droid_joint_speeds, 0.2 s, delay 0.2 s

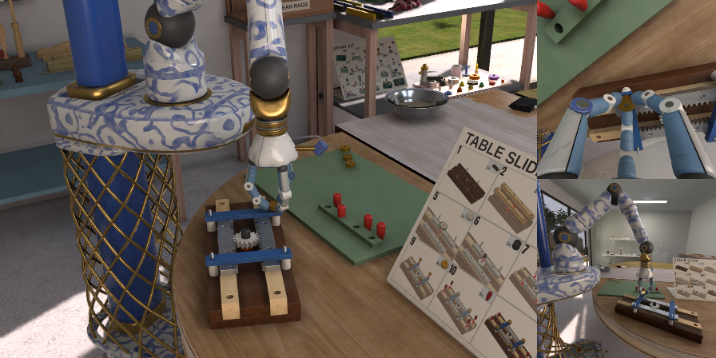R joints 10 41 -25 117 35 29 39, 414 -205 844, 1 0 -100, -15 -99 0, 18, tips 0 -16 146, 14 8 146, -16 10 146. Torso joints 569. Base. Camera 938 -1206 1426, -43 80 -42, 89 45 -4

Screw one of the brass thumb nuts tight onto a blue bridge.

[-0.35, 0.17, -0.44, -0.01, 0.50, 0.22, 1.64, 0.98, 0.000, 0.000, 0.000, -0.001, 0.006, 0.001, 0.000, 0.000, 0.000, 0.000, 0.000, 0.000, 0.00]
